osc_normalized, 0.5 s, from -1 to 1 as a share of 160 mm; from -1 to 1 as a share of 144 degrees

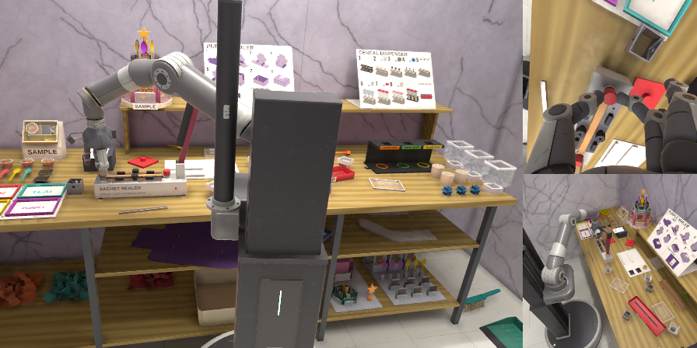R 431 618 103, 5 0 -100, 87 48 4, 19, tips 0 -22 174, 30 99 175, 0 21 177, -30 102 174. Base. Camera -1008 149 739, 91 -8 -40, -6 -100 7

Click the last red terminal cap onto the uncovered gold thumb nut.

[0.002, -0.001, -0.084, 0.000, 0.000, 0.000, 0.95, 0.000, 0.000, 0.000, 0.000, 0.000, 0.000, 0.000, 0.000, 0.000, 0.000, 0.000, 0.000, 0.000, 0.000, 0.000]
